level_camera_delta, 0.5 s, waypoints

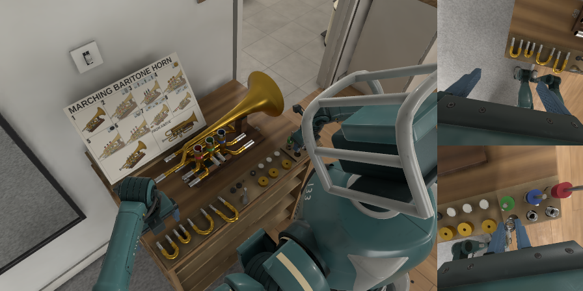R 268 967 725, -11 98 14, 77 0 64, 20. L -184 790 327, 0 100 1, 77 0 64, 110. Base. Camera 1037, -2 80 60, 100 3 0

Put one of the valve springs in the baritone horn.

R412437485500500500496 L500500500 B500500500
